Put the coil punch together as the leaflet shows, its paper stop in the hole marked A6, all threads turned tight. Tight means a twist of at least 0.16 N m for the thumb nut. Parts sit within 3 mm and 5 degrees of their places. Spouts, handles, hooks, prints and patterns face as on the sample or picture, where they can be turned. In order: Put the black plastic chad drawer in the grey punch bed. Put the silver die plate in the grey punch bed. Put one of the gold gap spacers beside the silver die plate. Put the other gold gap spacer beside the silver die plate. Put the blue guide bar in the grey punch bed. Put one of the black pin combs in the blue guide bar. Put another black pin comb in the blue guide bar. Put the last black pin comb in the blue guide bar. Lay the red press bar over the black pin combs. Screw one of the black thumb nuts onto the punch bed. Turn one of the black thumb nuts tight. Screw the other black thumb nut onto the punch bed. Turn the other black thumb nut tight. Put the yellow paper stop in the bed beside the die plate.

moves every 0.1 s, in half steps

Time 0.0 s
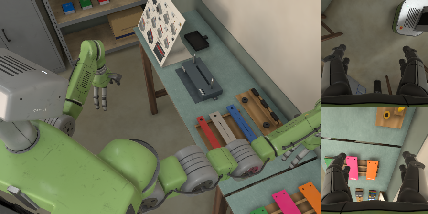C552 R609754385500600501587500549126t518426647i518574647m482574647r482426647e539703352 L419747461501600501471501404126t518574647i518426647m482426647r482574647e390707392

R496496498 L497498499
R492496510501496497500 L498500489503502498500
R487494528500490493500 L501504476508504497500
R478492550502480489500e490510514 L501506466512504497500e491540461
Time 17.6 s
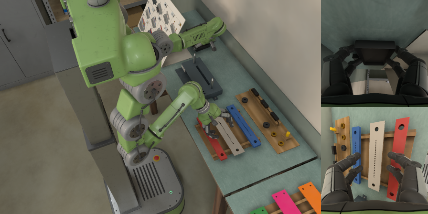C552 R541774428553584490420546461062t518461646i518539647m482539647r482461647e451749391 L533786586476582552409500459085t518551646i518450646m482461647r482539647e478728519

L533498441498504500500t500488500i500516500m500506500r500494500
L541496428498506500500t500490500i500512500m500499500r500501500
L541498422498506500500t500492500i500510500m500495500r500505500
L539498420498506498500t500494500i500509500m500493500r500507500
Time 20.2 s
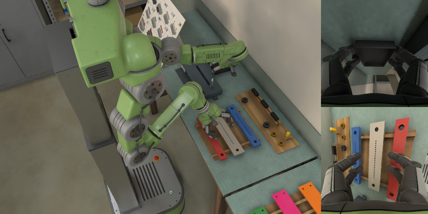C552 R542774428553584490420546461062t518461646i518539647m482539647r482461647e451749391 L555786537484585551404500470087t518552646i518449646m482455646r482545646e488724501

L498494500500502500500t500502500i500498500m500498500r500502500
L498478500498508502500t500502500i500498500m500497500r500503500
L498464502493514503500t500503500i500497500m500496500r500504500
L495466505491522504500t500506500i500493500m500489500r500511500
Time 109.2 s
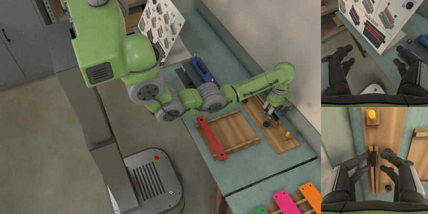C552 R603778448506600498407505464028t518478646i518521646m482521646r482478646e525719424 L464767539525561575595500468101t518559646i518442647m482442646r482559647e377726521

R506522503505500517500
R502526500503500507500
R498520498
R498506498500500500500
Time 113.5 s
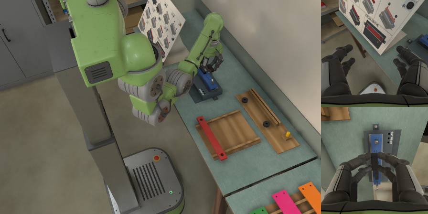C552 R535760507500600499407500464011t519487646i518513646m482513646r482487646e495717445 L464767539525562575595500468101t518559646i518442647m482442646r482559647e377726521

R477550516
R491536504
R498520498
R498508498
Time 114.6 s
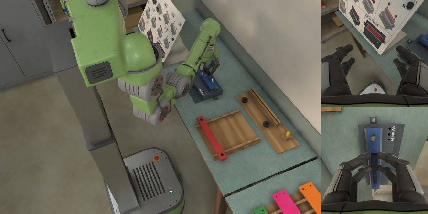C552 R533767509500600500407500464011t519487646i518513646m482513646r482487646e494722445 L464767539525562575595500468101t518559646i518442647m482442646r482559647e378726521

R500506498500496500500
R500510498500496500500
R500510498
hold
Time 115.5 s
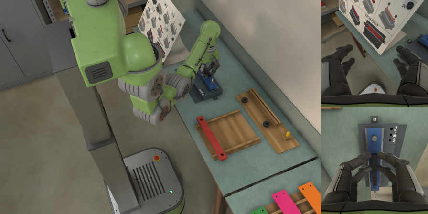C552 R533769509500600500407500462011t519487646i518513646m482513646r482487646e494723445 L464767539525562575595500468101t518559646i518442647m482442646r482559647e378726521

R498524498
R498516498
R500508498
hold
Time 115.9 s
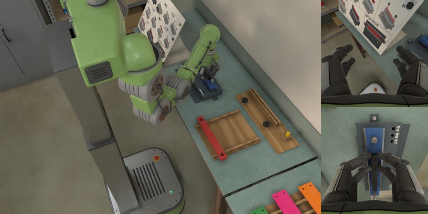C552 R533774509500600499407500462011t519487646i518513646m482513646r482487646e494725445 L464767539525562575595500468101t518559646i518442647m482442646r482559647e378726521

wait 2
Rt500508497i501489496m501490496r501511496
R498498498t500500501i500499500m500499500r500501500
R498496498t500499500i500501500m500501500r500499500
R499494496t500499500i500501500m500501500r500499500
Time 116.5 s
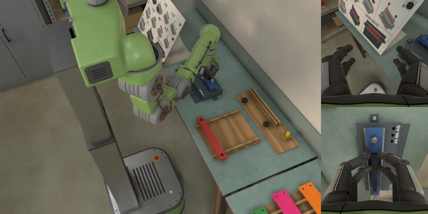C552 R533774509500600499407500462014t519485647i518515646m482515646r482485646e494725445 L464767539525562575595500468101t518559646i518442647m482442646r482559647e377726521

R497476491500500498500t500498499i500502499m500502499r500498499
R497454481501500496500t500498499i500502499m500502499r500498499
R494440452499500492500t500491500i500509500m500509500r500491500
R490442421496500487500t500488501i500512501m500513501r500488501
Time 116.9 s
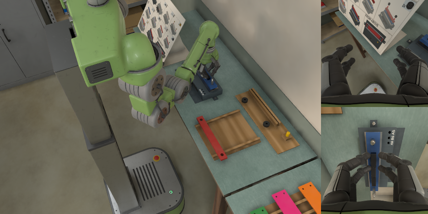C552 R533768507502600500407502462018t519483646i518517646m482516645r482483646e492723442 L464767539525562575595500468101t518559646i518442647m482442646r482559647e378726521

R486456398495500483500i500511501e453490422 Le500502500
R486474386496500479500t500494500
R487488380494502479500r500497500
R487498380494502479500
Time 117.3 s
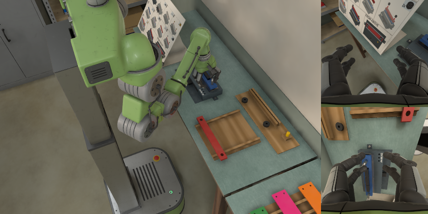C552 R531759483517598498409515462041t519471647i518528647m482528646r482472647e481724423 L464767538525562575595500468101t518559646i518442647m482442646r482559647e377726521

R487506382492500478500
R487512382492500478500
R487516380494502479500
R487522382494502479500
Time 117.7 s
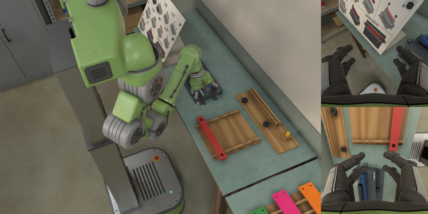C552 R528761459532595495412528462042t519471647i518529647m482528646r482471646e467729403 L464767539525562575595500468101t518559646i518442647m482442646r482559647e377726521

R487526382494502479500e428534404 Le500502500
R487530382494502479500e427542409 Le498492498
R488536386494502479500e420538412 Le500494500
R489540394493500481500
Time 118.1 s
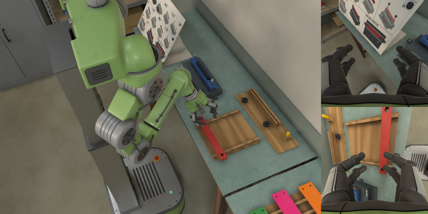C552 R526767435546588492417540462042t519471647i518529647m482529646r482471646e452736384 L464767538525562575595500468101t518559646i518442647m482442646r482559647e377725521

R490540419495500485500
R494532446496502489500
R497524471
R500516488498500498500
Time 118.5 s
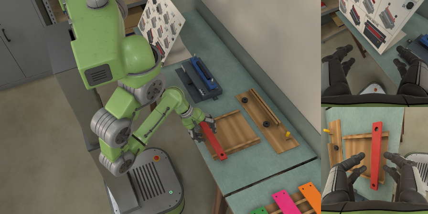C552 R525773422553584489420546461042t519471647i518529647m482529646r482471646e440734374 L464767538525561575595500468101t518559646i518442647m482442646r482559647e377725521

hold
hold
hold
Re506516501
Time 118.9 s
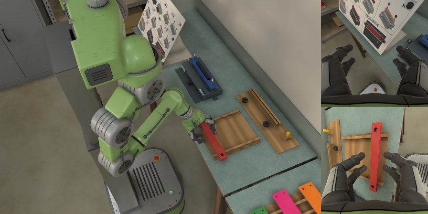C552 R525774422554584489420546461042t519471647i518529647m482529646r482471646e439734374 L464767538525561575595500468101t518559646i518442647m482442646r482559647e377725521

Re504518503 Le500498500
hold
hold
hold
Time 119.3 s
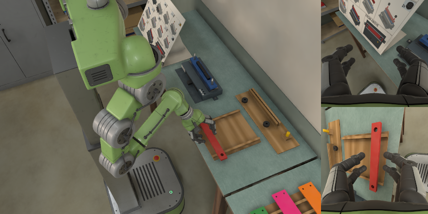C552 R525774422554584489420546461042t519471647i518529647m482529646r482471646e440736374 L464767538525561575595500468101t518559646i518442647m482442646r482559647e377725521

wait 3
R502502500
hold
R502500500
hold
hold
R504504501501500508500
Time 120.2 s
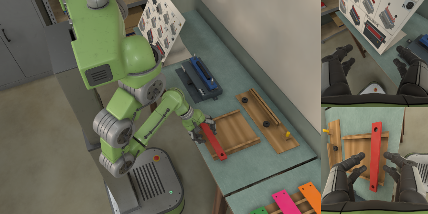C552 R525774422554584489420546461042t519471647i518529647m482529646r482471646e440736374 L464767538525561575595500468101t518559646i518442647m482442646r482559647e377725521

R508508503503500517500
R511510506506500523500
R515512509507500530500
R517514507506500534500
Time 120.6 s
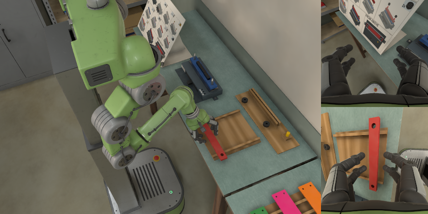C552 R526777423540591492414534462042t519471647i518529647m482529646r482471646e441739386 L464767538525561575595500468101t518559646i518442647m482442646r482559647e377725521

R519514508508500536500
R517516507507500538500
R517516507507500538500
R515518507508500534500
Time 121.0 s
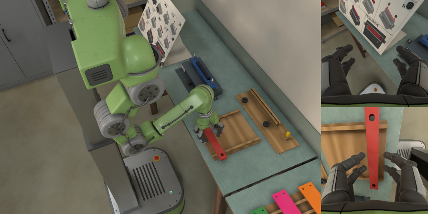C552 R529780425518598496408515463042t519471647i518529647m482529646r482471646e453740398 L464767538525561575595500468101t518559646i518442647m482442646r482559647e377725521

R513520506507500528500
R508526503503500517500
R504530501501500508500
R500520500
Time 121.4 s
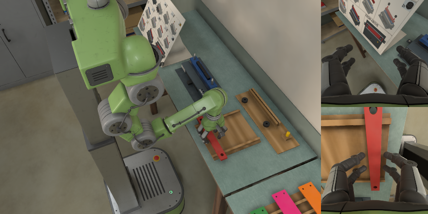C552 R531785426500600500407500464042t519471647i518529647m482529646r482471646e460741402 L464767538525561575595500468101t518559646i518442647m482442646r482559647e377725521

hold
hold
Rt500503500i500497500m500498500r500503500
Rt500508500i500492500m500492500r500508500
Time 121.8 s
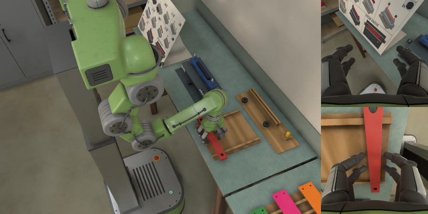C552 R531786426500600500407500464042t519471647i518529647m482529646r482471646e460741402 L464767538525561575595500468101t518559646i518442647m482442646r482559647e377725521

Rt500512500i500488500m500488500r500512500
Rt500502499i500496499m500497499r500503499
Rt500510497i500484495m500485495r500515495
Rt500520491i500471486m500472487r500528487
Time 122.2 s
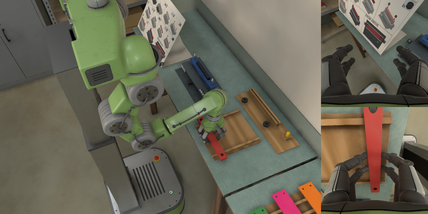C552 R530786426500600500407500464027t519478646i518521646m482521646r482479646e460741402 L464767538525561575595500468101t518559646i518442647m482442646r482559647e377725521

R500496500t500527487i500463480m500464481r500537481
R501480508t500526488i500464481m500465482
R500462522t500525488
R499450549
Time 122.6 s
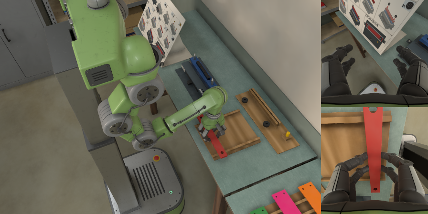C552 R531783428500600500407500464024t519480645i518520646m482520645r482480646e461740402 L464767538525561575595500468101t518559646i518442647m482442646r482559647e377725521

R499446573e535474508
R500450591e542462516 Le498502498
R500456602e545456522 Le499506496
R498464603e545458531 Le501508496
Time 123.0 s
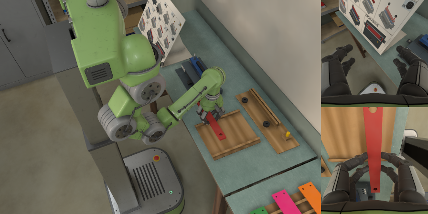C552 R530773446500600499407500464024t519480645i518520646m482520645r482480646e469733406 L464767538525561575595500468101t518559646i518442647m482442646r482559647e377725521

R499464606e546458539 Le501500496
R499468606e546470549
R499470606e547482557
R499472606e543478563 Le500502500
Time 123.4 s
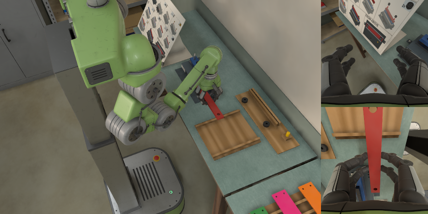C552 R530766468500600499407499464024t519480645i518520646m482520645r482480646e479726416 L464767538525561575595500468101t518559646i518442647m482442646r482559647e377725521

R499476608e541474566
R499478608e538478572
R499480608e537480578
R499482608
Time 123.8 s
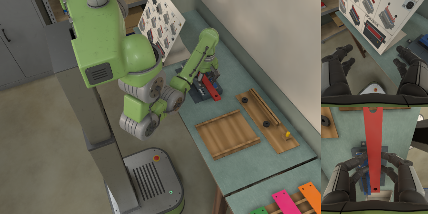C552 R530762490500600499407499464024t519480645i518520646m482520645r482480646e487721431 L464767539525561575595500468101t518559646i518442647m482442646r482559647e377726521

R501486608
R501492606
R501498598
R499504575
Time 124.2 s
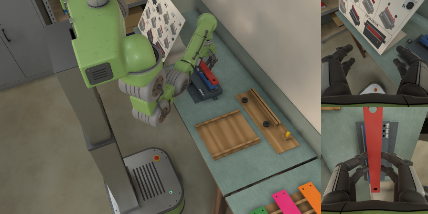C552 R529761513500600498407499464024t519480645i518520646m482520645r482480646e493717448 L464767539525562575595500468101t518559646i518442647m482442646r482559647e377726521

R499508549
R502508523
R501506506
R500504498
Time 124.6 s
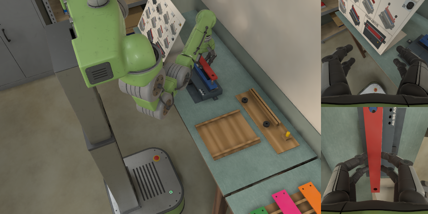C552 R529763520500600499407500464024t519480645i518520646m482520645r482480646e494717453 L464767539525562575595500468101t518559646i518442647m482442646r482559647e378726521

hold
hold
hold
hold
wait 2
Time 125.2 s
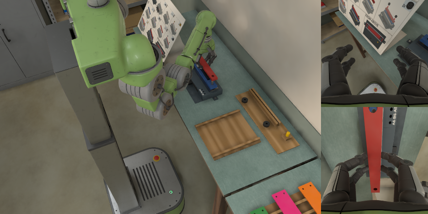C552 R530763520500600500407500464024t519480645i518520646m482520645r482480646e494717453 L464767539525562575595500468101t518559646i518442647m482442646r482559647e378726521

R497494495
hold
hold
hold
R498504498
